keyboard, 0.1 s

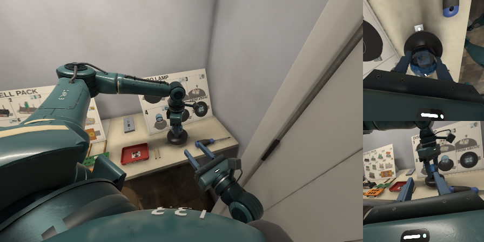R 45 355 263, -54 0 84, 84 0 54, 50. L -20 425 435, -1 100 0, -10 0 -100, 57. Base. Head 33 40. Camera 495, 0 64 77, 100 0 0

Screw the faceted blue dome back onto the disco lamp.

L> f1 e1 x10
